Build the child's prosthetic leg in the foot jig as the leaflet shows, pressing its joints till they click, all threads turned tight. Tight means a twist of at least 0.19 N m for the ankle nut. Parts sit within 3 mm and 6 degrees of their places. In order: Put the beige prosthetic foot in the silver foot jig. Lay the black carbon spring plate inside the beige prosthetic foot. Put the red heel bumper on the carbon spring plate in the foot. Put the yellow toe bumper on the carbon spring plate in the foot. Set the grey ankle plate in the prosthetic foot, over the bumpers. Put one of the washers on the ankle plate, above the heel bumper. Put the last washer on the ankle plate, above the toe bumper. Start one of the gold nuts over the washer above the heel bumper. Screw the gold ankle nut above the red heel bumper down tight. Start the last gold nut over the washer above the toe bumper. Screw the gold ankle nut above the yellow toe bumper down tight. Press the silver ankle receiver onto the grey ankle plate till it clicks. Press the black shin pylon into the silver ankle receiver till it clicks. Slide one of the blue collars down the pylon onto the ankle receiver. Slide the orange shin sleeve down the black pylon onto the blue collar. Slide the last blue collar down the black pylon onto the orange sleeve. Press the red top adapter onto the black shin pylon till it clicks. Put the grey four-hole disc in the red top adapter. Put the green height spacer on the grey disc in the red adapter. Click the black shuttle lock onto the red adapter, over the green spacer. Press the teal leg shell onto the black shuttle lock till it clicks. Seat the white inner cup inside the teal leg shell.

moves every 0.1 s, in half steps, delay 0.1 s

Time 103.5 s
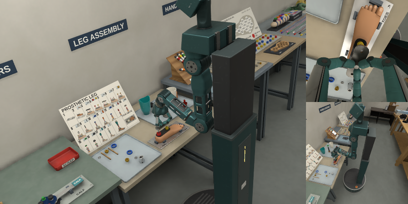C530 R483757611500600499557500418011t500485634i511507634m488507634e541725559

hold
R500502500
hold
hold
R500504500
R500512500
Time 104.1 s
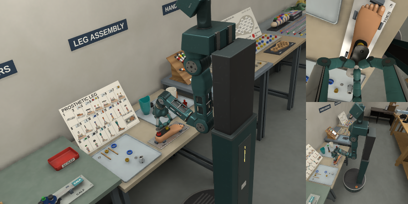C530 R483759611500600500557500418011t500485634i511507634m488507634e542725559

R500516500
R500516500
R500516500
R500514500499500498500t500504498i494498496m506497496
R500508500t500501499i498499499m502499499
